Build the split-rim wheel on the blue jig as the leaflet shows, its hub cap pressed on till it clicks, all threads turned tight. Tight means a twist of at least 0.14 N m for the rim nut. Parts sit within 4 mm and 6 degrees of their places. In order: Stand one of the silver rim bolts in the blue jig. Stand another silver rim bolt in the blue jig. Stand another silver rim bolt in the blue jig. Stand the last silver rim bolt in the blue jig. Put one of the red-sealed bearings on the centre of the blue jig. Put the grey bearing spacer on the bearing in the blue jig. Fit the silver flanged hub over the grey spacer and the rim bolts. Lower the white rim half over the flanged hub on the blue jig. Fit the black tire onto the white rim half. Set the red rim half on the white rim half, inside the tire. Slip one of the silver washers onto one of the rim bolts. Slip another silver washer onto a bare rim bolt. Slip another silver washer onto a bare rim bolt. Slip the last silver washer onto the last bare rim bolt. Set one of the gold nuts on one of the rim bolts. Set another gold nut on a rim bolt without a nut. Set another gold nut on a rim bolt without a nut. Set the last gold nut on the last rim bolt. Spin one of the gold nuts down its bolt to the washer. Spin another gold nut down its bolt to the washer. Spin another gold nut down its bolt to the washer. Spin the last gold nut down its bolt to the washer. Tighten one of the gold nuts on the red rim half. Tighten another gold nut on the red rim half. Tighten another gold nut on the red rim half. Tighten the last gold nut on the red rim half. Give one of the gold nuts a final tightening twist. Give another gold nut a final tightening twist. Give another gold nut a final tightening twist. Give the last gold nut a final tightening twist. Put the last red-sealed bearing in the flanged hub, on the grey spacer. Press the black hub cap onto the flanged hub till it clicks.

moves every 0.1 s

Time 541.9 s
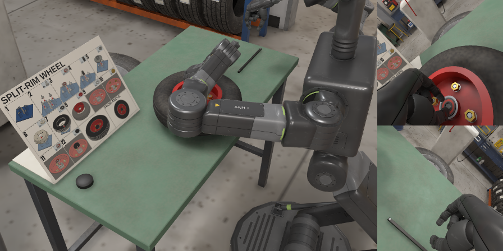C542 R564696612500600500408500539010t515529624i515564625m506543574r490541566l479539560e660676607 L506712526499600501585501447003t515466623i516440624m506457574r490460566l479461559e497663438

L500500499500500499500t501486496i502514495m500500498r500499498l500500499
L500501499t500498501i500501501m500499500r500500501l500500501
L500504499t500501501i500499501m500500501r500500501l500500501
L500506499t500497499i500503499m500500497r500500497l500500497
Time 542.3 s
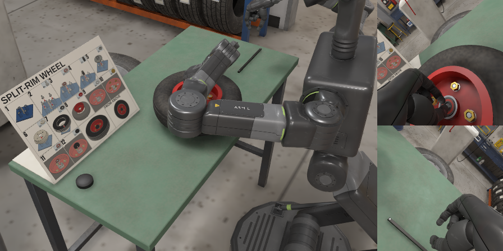C542 R564696612500600500408500539010t515529624i515564625m506543574r490541566l479539560e660676607 L506713526500600500585500447000t515463623i516443624m506456574r490460566l479461560e497664438

L500506499t500499500i500501500m500500501r500500499l500500499
L500505499t501490497i501509497m500500499r500500498l500500499
Lt502484493i503515493m500500497r500500497l500499498
L500501498t500506502i499494502m500500501r500500502l500500502
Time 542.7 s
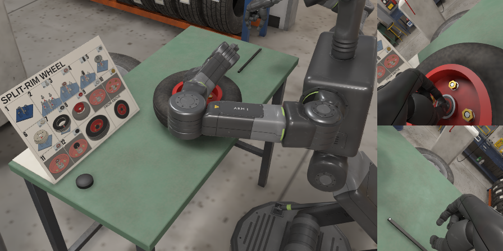C542 R564696612500600500408500539010t515529624i515564625m506543574r490541566l479539560e660676607 L506715526500600500585500447000t516459622i517448623m506456573r490460564l479461558e497665438

Lr500500502l500500502
hold
Lt499507502i498493502r500500501
L500499499t499508502i498492502
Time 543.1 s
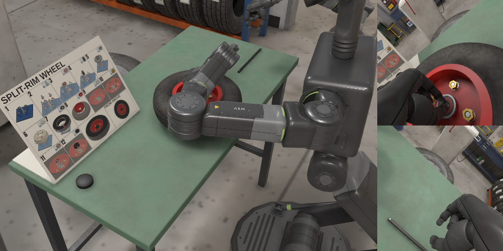C542 R564696612500600500408500539010t515529624i515564625m506543574r490541566l479539560e660676607 L506715526500600501585500447000t515460623i517447624m506456574r490460565l478461559e497665438

L500487499t499509503i498491503
L500475499t500508502i499492502
L500478499t501501500i500499500
Lt500498499i500502499
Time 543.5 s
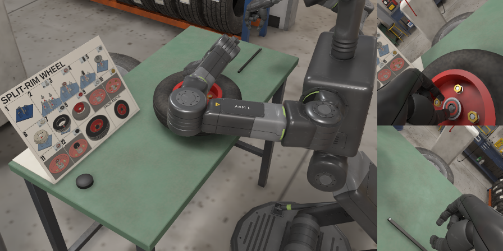C542 R564696612500600500408500539010t515529624i515564625m506543574r490541566l479539560e660676607 L506708526500600500585500447006t515469625i515438626m506456574r490460566l478461559e497662438

L500498499t500497499i500503499
hold
L500499499i500501500
Lt500500501i500498501m500500501
Lt500510502i500486502m499499510
Lt500527502i503471502m498487533
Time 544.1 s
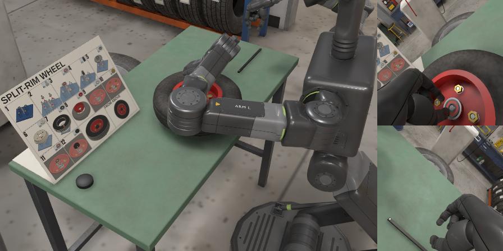C542 R564696612500600500408500539010t515529624i515564625m506543574r490541566l479539560e660676607 L506708526500600500585500447004t515467625i516439626m506456575r490460566l478461559e497662438

Lt500539499i506463499m498458546
Lt500535497i506470497m500447538
Li505483496m502453515
Li503493498m502474502
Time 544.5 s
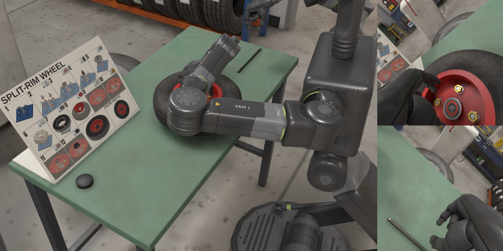C542 R564696612500600500408500539010t515529624i515564625m506543574r490541566l479539560e660676607 L506708526500600500585500447094t515510624i522396625m505404626r490460566l478461559e497662438

hold
hold
hold
L496483495m500501500
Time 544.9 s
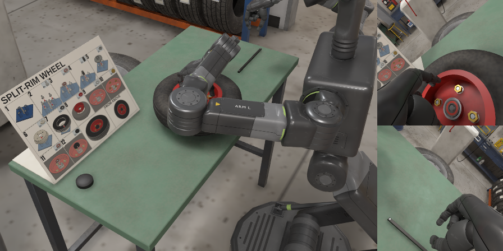C542 R564696612500600500408500539010t515529624i515564625m506543574r490541566l479539560e660676607 L506708526500600500585500447096t515512623i524396625m506393626r490460566l478461559e497662438

L490469489t500498501i500501501m500503500e502482489
L477476477500498500500e501488474
L466495466500497500500t500497501i500502501e501500462
L459507460500496500500t500497501i500503501m500502500e502509456
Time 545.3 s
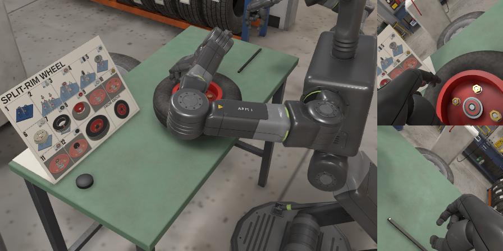C542 R564696612500600499408500539010t515529624i515564625m506543574r490541566l479539560e660676607 L497700517500600500586500449096t515510624i524397625m506396626r490460566l478461559e498658427

L457509460500496500500t500491502i500506501m500505500r500500499l501500499e504510456
L458510460500496500500t500497501i500502500m500504500r500500501l501500500e507509459
L458511460500497500500t500492501i500502500m500503500r500500499
L459509460500497501500t500502499i500500499r500500501
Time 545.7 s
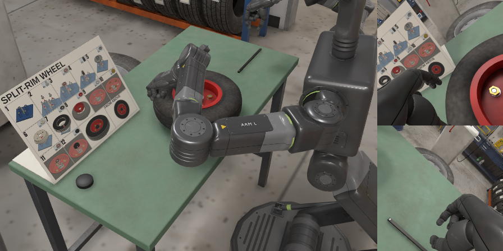C542 R564696612500600500408500539010t515529624i515564625m506543574r490541566l479539560e660675607 L479704501500600500588500453087t515503625i523401626m506401626r490460566l479461559e500662409

L459511460500496500500t500498500i500502500m500503500r499500500
L459510460500496500500t500485501i500508501m500510500r500500498l500500498
L459510460500496500500t500498500i500503500m500504500r500500501l500500501
L459509460500497501500t500501499m500501500r500500501e510503478
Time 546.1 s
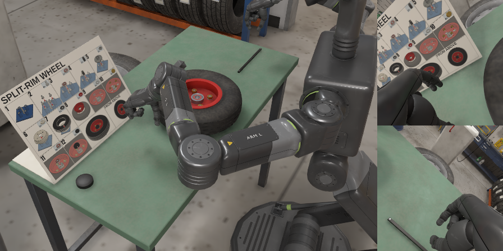C542 R564696612500600500408500539010t515529624i515564625m506543574r490541566l479539560e660675607 L462709485501600500591500458071t515494626i523408626m506408626r490460565l479461558e505666397

L458509460500497501500t500500499i500501500m500503500r500499500l500500501
L458510460500496500500t500503499i500500499m500502500r500499500
L458510461500496500500t500499500i500503500m500503500r501500500
L459510460500496501500t500501500i501500500m500501500r500501501
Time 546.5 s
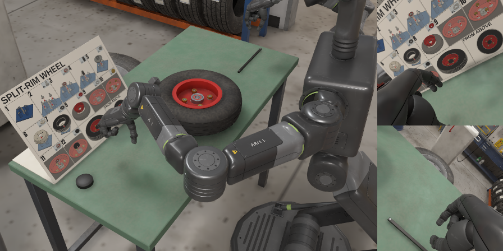C542 R564696612500600500408500539010t515529624i515564625m506543574r490541566l479539560e660676607 L444713468501600500593499463075t515498625i523408625m506409626r490459566l479461559e508668391

L459509461500496501500t500491500i500503500m500505499r500500499l500500499
L459510461500496500500t500501500i500501500m500502500r499500500l500501500e500502500
L460510462500497500500t500499499i500504500m500502500e498502503
L466513467500497501500t500497500i500502500m500503500l501500500e498504504
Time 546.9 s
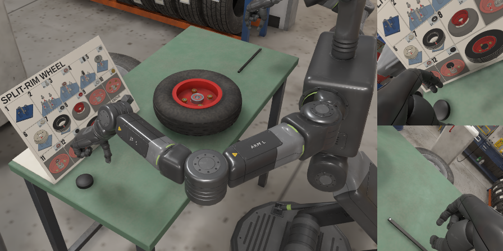C542 R564696612500600500408500539010t515529624i515564625m506543574r490541566l479539560e660676607 L427718452501600500595499467069t515496625i524410626m506412625r490460566l478461559e508670391

L474516475t501483499i499508500m500509499r500500498l501499498
L486511486500498501500t500499500i500502500m501500500r501500500l501500500
Ll500500501
L500499499m500496501r500500501
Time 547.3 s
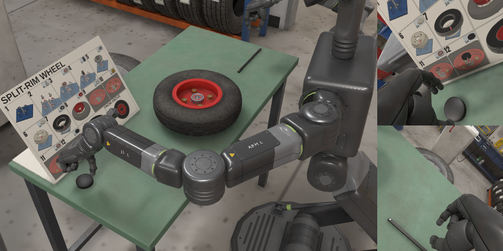C542 R564696612500600500408500539010t515529624i515564625m506543574r490541566l479539560e660676607 L419723445500600500595500470061t515490625i523414626m507415625r490460566l479461559e507672392

hold
hold
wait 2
L501499501
hold
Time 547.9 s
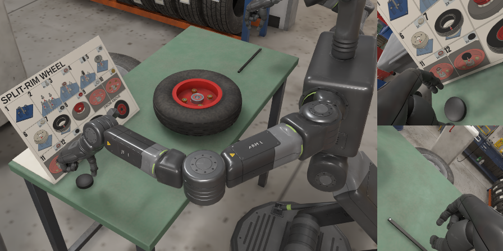C542 R564696612500600500408500539010t515529624i515564625m506543574r490541566l479539560e660676607 L419723445500600500595500470064t515493625i524414626m506414626r490460566l479461560e507672392

hold
hold
L501509500
L500520500500501500500
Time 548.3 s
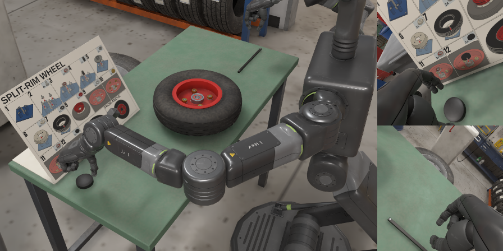C542 R564696612500600500408500539010t515529624i515564625m506543574r490541566l479539560e660676607 L420724445500600500595500470064t515493625i524414626m506414626r490460566l479461560e507672392

L500524499
L500520499
L500515499
L500510500
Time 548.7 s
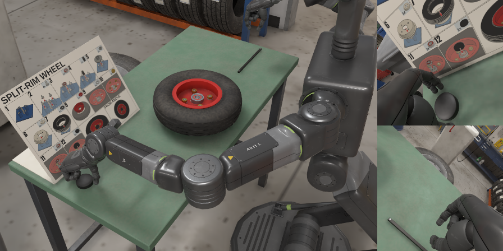C542 R564696612500600500408500539010t515529624i515564625m506543574r490541566l479539560e660676607 L419732445500600500595500469064t515493625i524414626m506414626r490460566l479461560e507676393

L501504500
hold
hold
Lt500497500i500502500m500503500
Lt500495500i500504500m500505500
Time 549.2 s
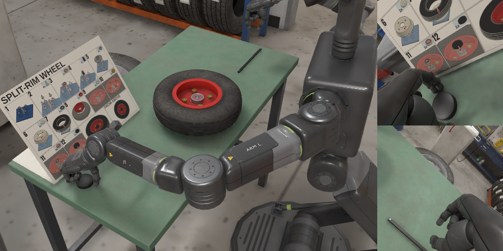C542 R564696612500600500408500539010t515529624i515564625m506543574r490541566l479539560e660676607 L420734445500600500595500469063t515493625i524414626m506414626r490460566l479461560e507676393

Li500504500m500505500
Lt500496500i500504500m500505500
Lt500496500i500505500m500506500
Lt500496500i500505500m500506500
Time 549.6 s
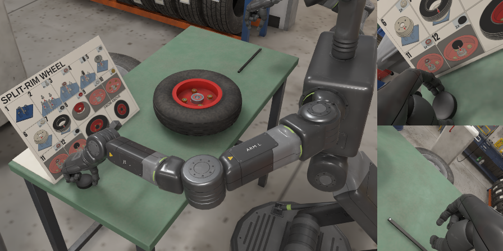C542 R564696612500600500408500539010t515529624i515564625m506543574r490541566l479539560e660676607 L420734445500600500595500469052t515487625i524420626m506421626r490460566l479461560e507676393

Lt500496500i500505500m500506500
Lt500501500i500505500m500501500
Li500506500
Lt500495500i500502500m500503499
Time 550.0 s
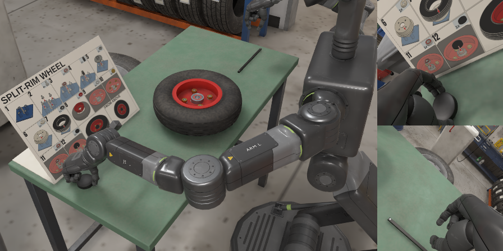C542 R564696612500600500408500539010t515529624i515564625m506543574r490541566l479539560e660676607 L420734445500600500595500469048t515488625i524425626m506424626r490460566l479461560e507676393

Lt501486498i500503499m500507498r500500498l500500498
Lt501480497i499506499m500509498r500500497l501500497
Li499508499m500509498r500500497
Lt501481497i499510498m500511497r500500497l501499497
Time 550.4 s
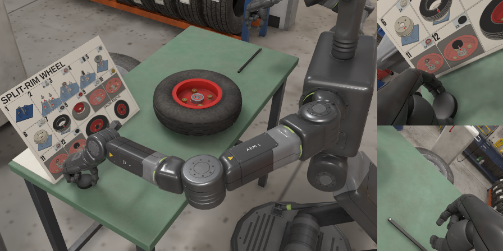C542 R564696612500600500408500539010t515529624i515564625m506543574r490541566l479539560e660676607 L420734445500600500595500469045t515485624i524424626m506425625r490460564l479461557e507676393

Lt501482497r500500497
Lr500500497l500500498
Lr500500497l500500498
hold
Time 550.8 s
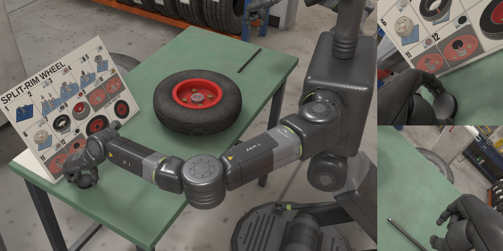C542 R564696612500600500408500539010t515529624i515564625m506543574r490541566l479539560e660676607 L420734445500600500595500469044t515485624i524425625m506425625r490460560l479460554e507676393

L503492502r500499497l500499498
L509478507
L518471516500501500500
L529474526500503500500m500510498r500499499l500499499e503487493
